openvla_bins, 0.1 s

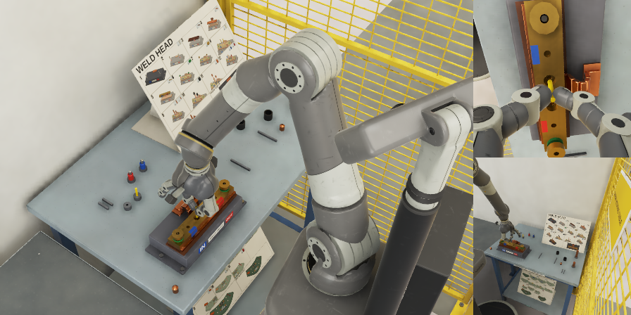R -104 127 1636, -6 60 80, -73 -57 37, 0, tips 0 -12 175, 30 95 177, 0 10 177, -30 95 176. Camera 1446, 0 -66 -75

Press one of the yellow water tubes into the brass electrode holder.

128 129 130 128 128 128 0 128 128 128 128 128 128 128 128 128 128 128 128
